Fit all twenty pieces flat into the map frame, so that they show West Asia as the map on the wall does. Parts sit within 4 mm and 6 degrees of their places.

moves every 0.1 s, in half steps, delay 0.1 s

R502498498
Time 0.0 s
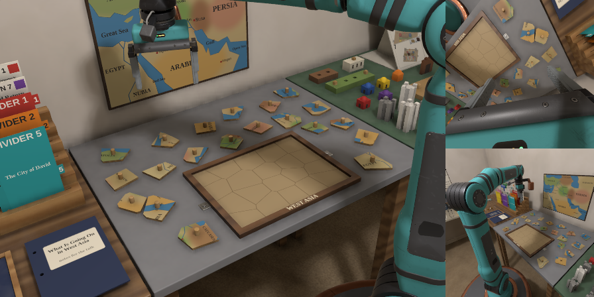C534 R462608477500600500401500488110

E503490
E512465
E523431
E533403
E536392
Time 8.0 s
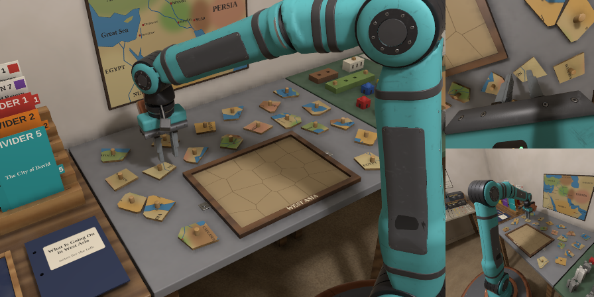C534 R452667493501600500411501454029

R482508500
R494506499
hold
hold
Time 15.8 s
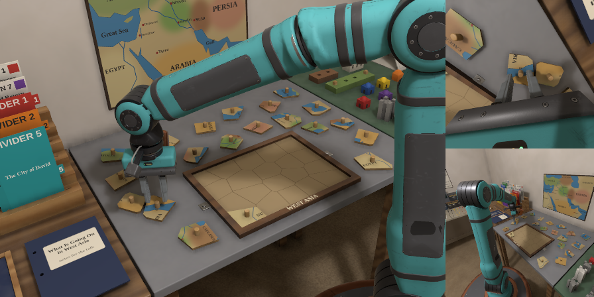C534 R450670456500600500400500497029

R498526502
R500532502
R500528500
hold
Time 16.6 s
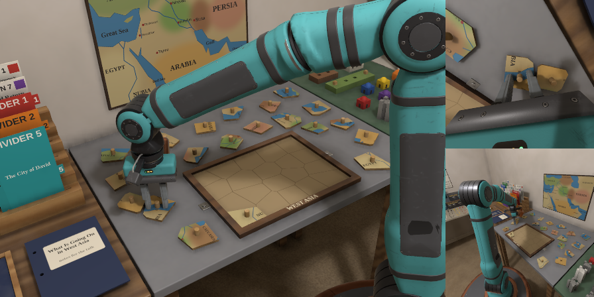C534 R450676457500600500400500497028

hold
hold
R502498500
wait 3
R502472498
R504446498
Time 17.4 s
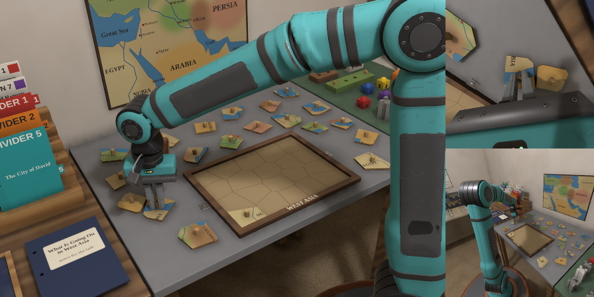C534 R450676457500600500400500497010

R520434499500504500500
R544438498500510500500
R586460499500524500500
R626478498500534500500
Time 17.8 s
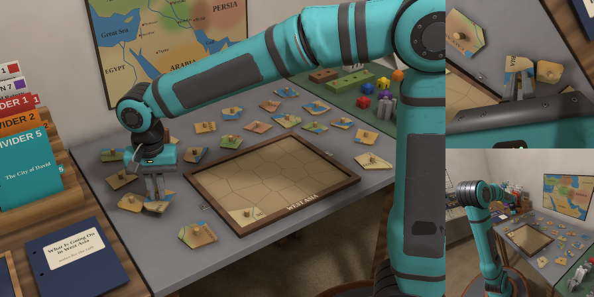C534 R452668457500600500400500498010

R654490498500542500500
R668494498500544500500
R671496498500546500500
R672498497500546500500
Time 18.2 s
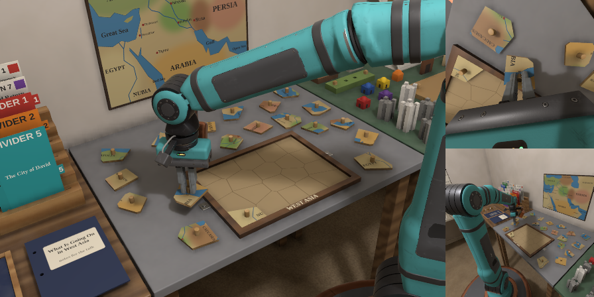C534 R472665457500600500402500518010

R672498497500548498500
R669502497501546497500
R651510497501542497500
R626520497501534497500
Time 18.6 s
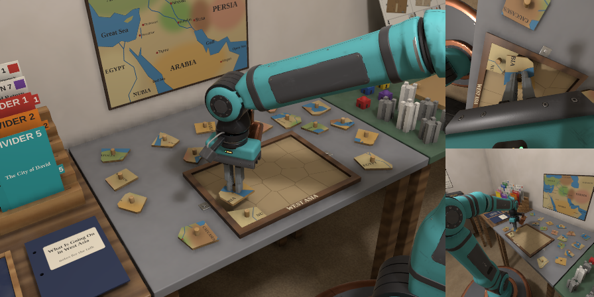C534 R499665457499600500409500542010

R589524498502524499500
R557524499502516499500
R529518498
R512514499
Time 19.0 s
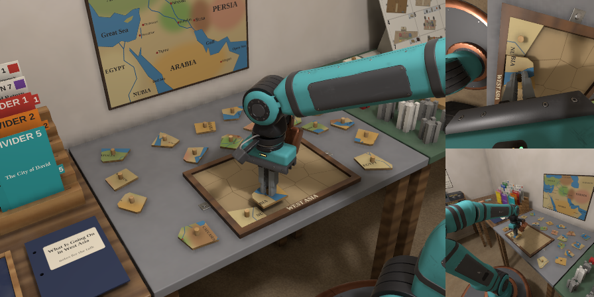C534 R515669456500600500417500556010

R504508499
hold
hold
hold
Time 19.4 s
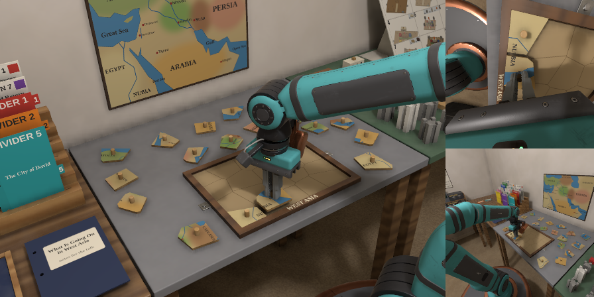C534 R517670456500600500418500557010

R499504498
R499508498
R499514498
R499518498
R499516496
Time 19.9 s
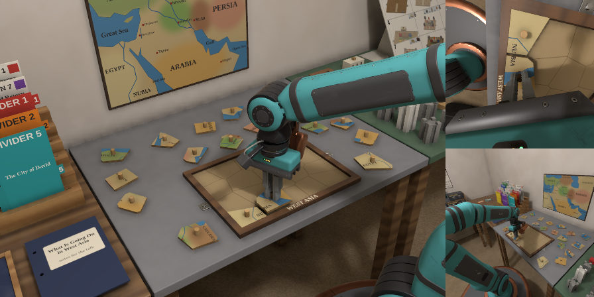C534 R517672456500600500418500557010

R497512492
R499506491
hold
hold
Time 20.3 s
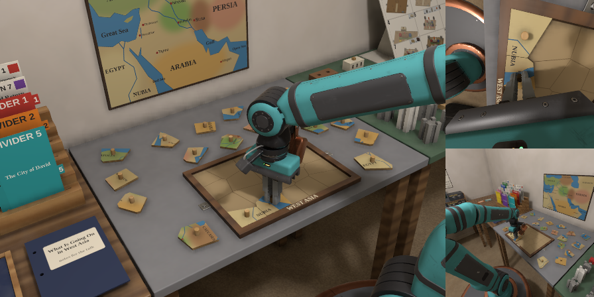C534 R516674456500600501418500557010

hold
R500500497497500500512
hold
R500500497
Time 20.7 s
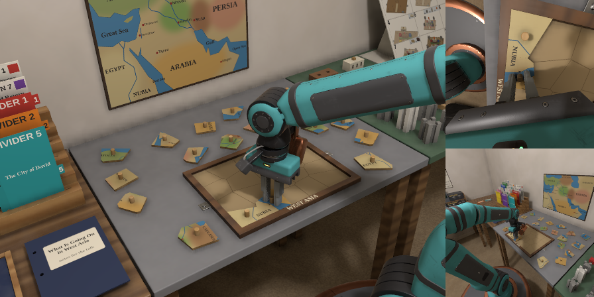C534 R516674456500600500418500557023

hold
R500488497500500500506
R500468497
R496456508
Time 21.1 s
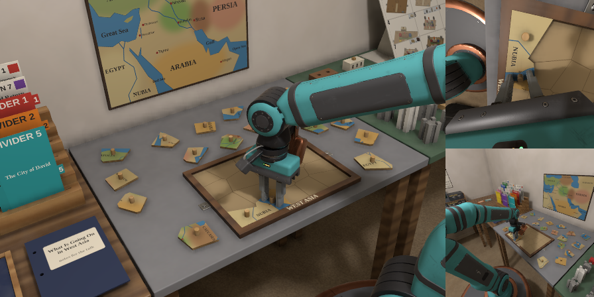C534 R517674455500600499418500557028

R487454526
R471464559502504499500
R452478599502508499500
R435490634500510500500
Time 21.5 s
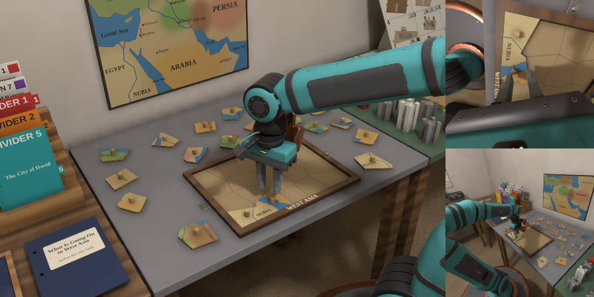C534 R514667460500600500419500558028

R426496654500512500500
R424500663500512500500
R424500667503512500500
R424500668503512500500
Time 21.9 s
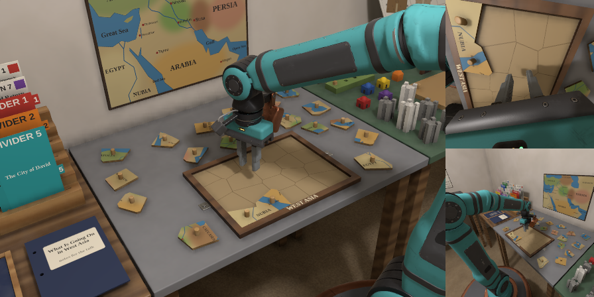C534 R503667484500600499422501563028

R424498666503512500500
R424498664501512502500
R424498665501512502500
R423500666501512501500
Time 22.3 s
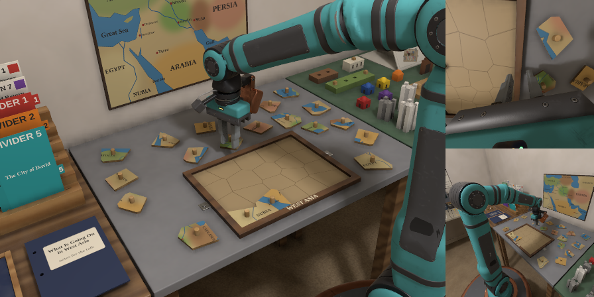C534 R491667509500600499426501568028

R423500667503512500500
R429502654501512499500
R439508634503510500500
R454512601501508501500
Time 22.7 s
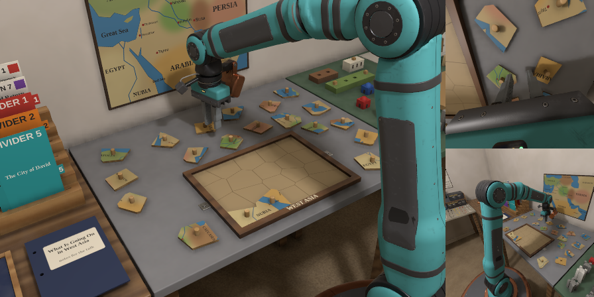C534 R479667535500600499431501572028

R469514567
R482510537
R492508517
hold
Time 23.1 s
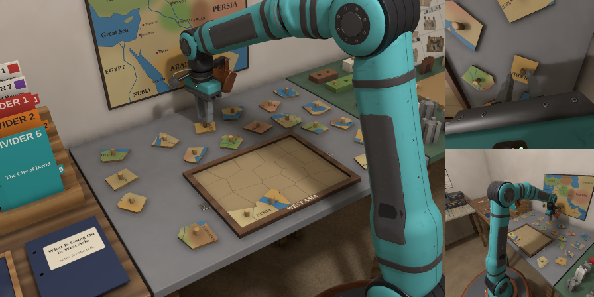C534 R474669546500600500433500574028

R501502501
hold
hold
hold
R500512500
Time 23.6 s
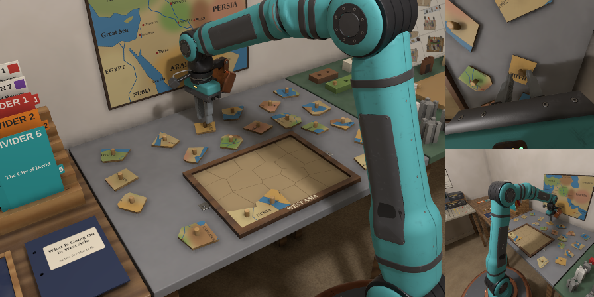C534 R474670546500600500433500574028

R499526501
R499532501
R500528500
R501516499
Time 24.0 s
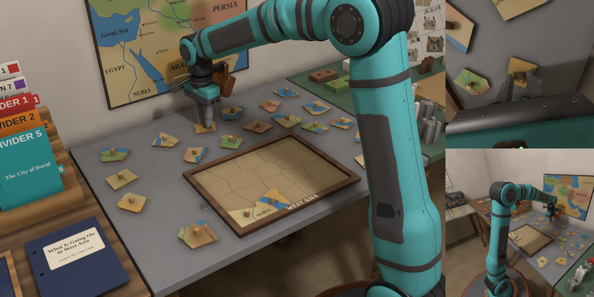C534 R473674547500600500433500574028

hold
hold
R501498499500500500472
hold
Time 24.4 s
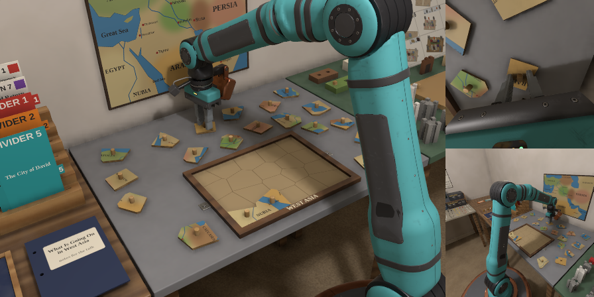C534 R473676546500600500433500574028

hold
hold
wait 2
R501470499
R504446496
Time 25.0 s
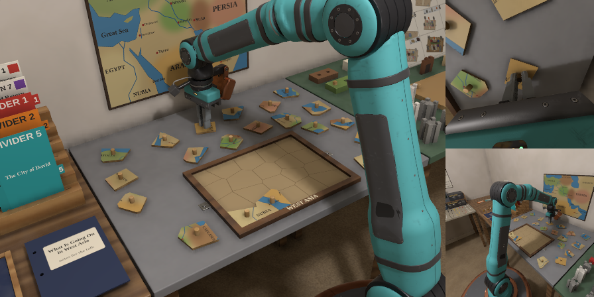C534 R473676546500600500433500574010

R513432482500490500500
R527438462500476500500
R551458424500450500500
R576476389500426500500
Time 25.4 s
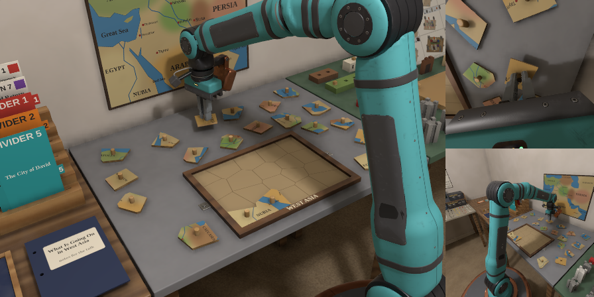C534 R475667544500600500428500569010

R593488364500410500500
R601494353500402500500
R604498348500398500500
R605498349500398500500
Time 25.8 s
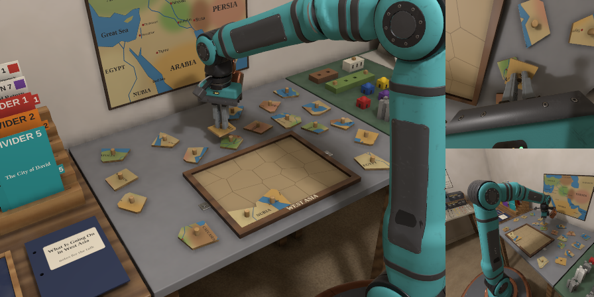C534 R489665524500600500404500529010

R605498349500398500500
R605498348500398500500
R605498349498398498500
R606498349498398500500
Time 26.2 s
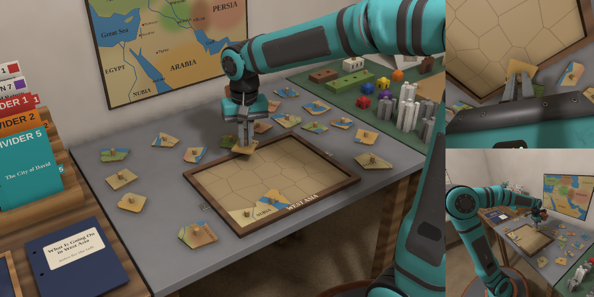C534 R505665500500600501403500475010

R606498348498398499500
R603500352500400500500
R591510366500410500500
R575518390500426500500
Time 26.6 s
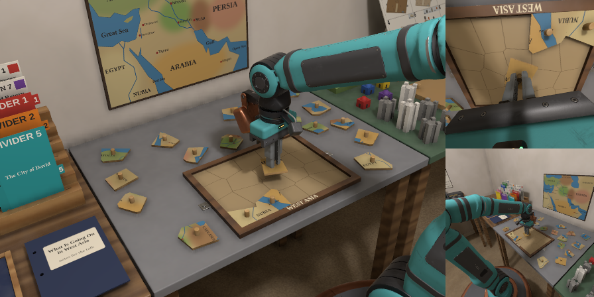C534 R521665477500600501430500428010

R553524423499446498500
R533524450499466498500
R517520474
R507516487
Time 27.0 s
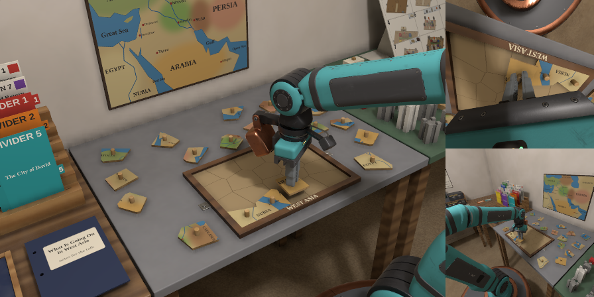C534 R529669465500600501454500411010

R502510495
hold
hold
hold
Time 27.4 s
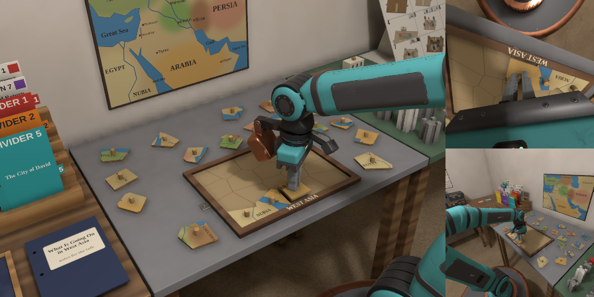C534 R530671464500600500456500410010

hold
R500502500500498500500
R500508500
R502514499
R501516497
R500516496
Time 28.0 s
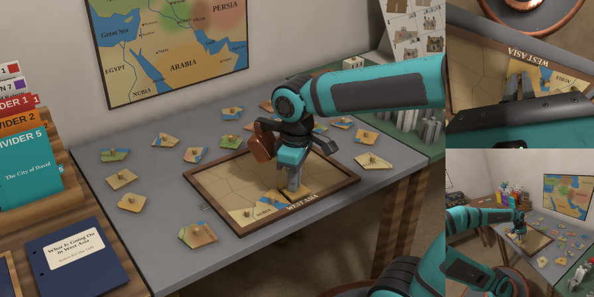C534 R530672464500600500456500410010

R498512492
hold
hold
hold
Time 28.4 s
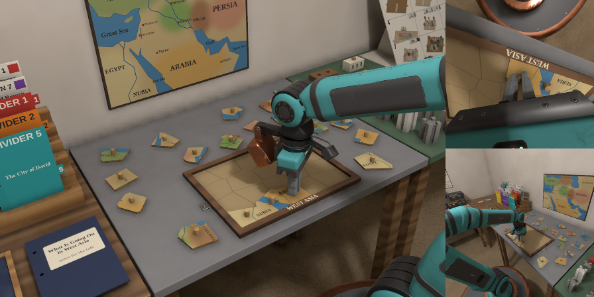C534 R530674463500600500456500410010

R498500496500500500512
hold
hold
hold
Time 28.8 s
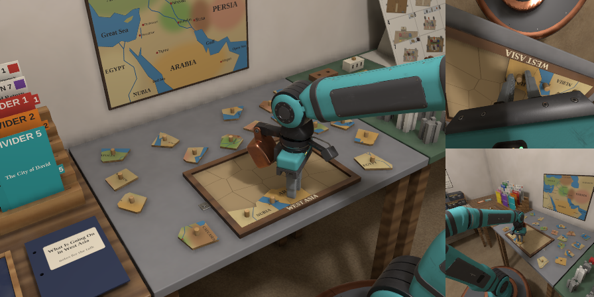C534 R530674463500600500456500410022

R502496499500500500506
R502478499
R503460501
R512452512
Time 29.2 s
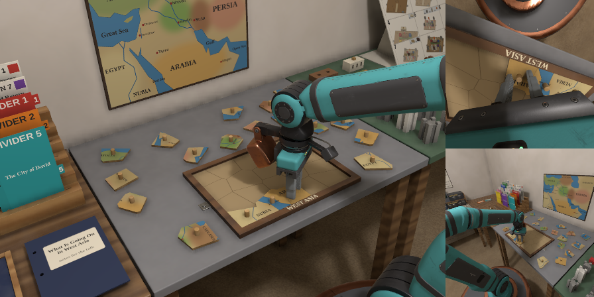C534 R530674463500600500456500410028

R527456529
R552472553
R571484574500502500500
R587494589
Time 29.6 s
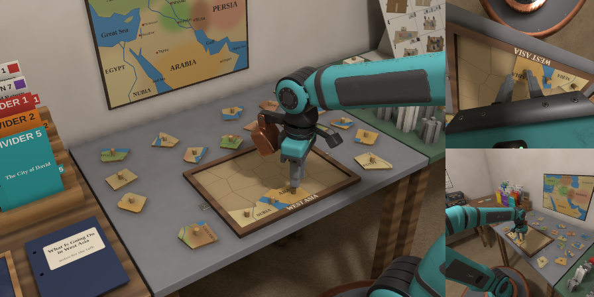C534 R533667467500600500456500410028

R595498599
R600498604
R606500611502502499500
R610500615
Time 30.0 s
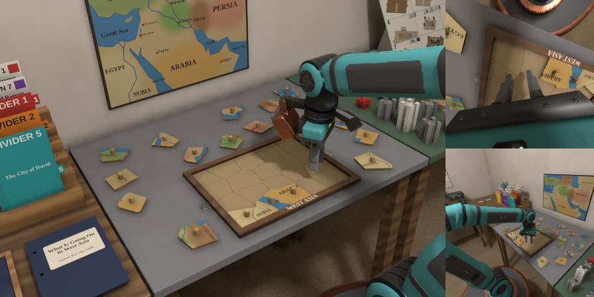C534 R547667481499600500456499410028

R617500618501502497500
R622500622501502497500
R625500627
R625500627501502497500
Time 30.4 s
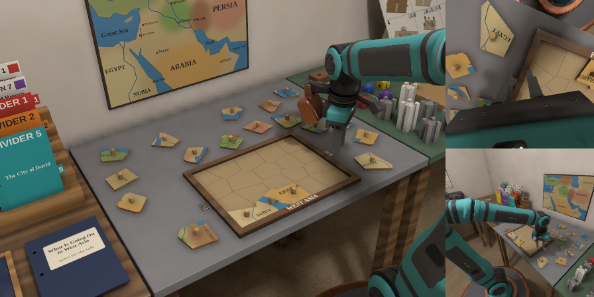C534 R564667499499600499455499411028

R614504617
R598512598501502497500
R573514570
R547514548
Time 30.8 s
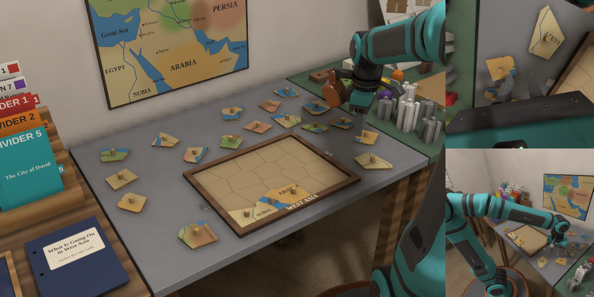C534 R581667518499600499454499411028

R526512525
R513510511
hold
hold
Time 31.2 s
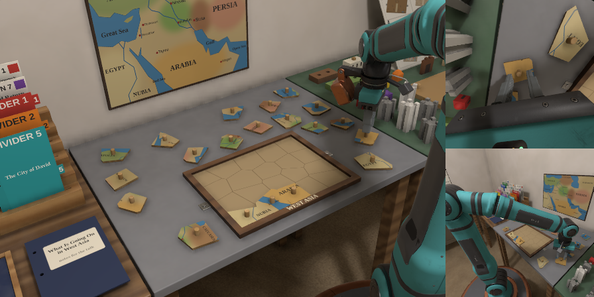C534 R587670524500600499453499412028

hold
R499498498
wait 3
R497514499
R498528501
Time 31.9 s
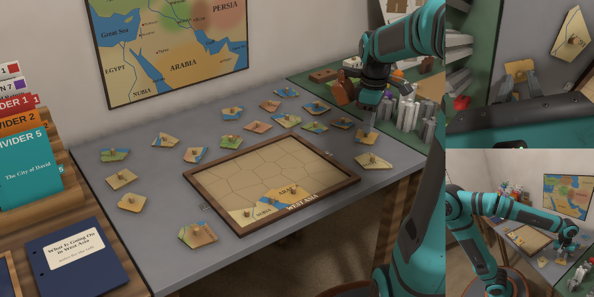C534 R587670524500600500453500412028

R498534501
R497528499
R499516498
hold
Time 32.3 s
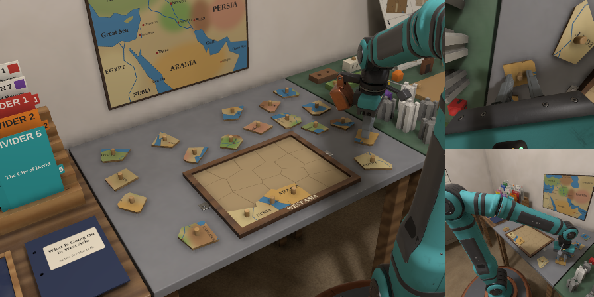C534 R587675524500600500453500412028

hold
R499500498500500500472
hold
hold
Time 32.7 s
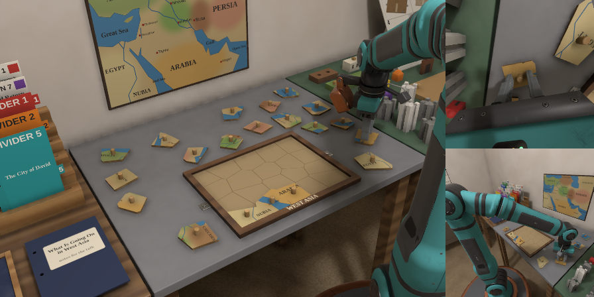C534 R587676524500600500453500412025

hold
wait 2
R500470500
R498446496500502500500
R492432489500512500500
